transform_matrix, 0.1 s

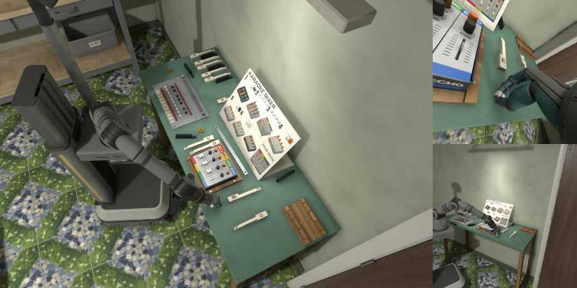R 513 -361 16, 0 0 -100, 98 -18 0, 8, tips 13 29 104, 19 50 105, 5 50 105. Base. Camera 497 -791 1247, 3 51 -86, 100 -5 1
matrix: 0.184 0.983 0.001 0.513 0.983 -0.184 0.002 -0.361 0.002 0.001 -1.000 0.016; gripper: 0.008; thumb: 0.013 0.029 0.104; index: 0.019 0.050 0.105; middle: 0.005 0.050 0.105
base: 0.000 0.000 0.000

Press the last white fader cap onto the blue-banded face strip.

matrix: 0.209 0.978 0.002 0.513 0.978 -0.209 0.002 -0.358 0.003 0.001 -1.000 0.052; gripper: 0.000; thumb: 0.016 0.050 0.094; index: 0.018 0.040 0.101; middle: 0.005 0.040 0.100
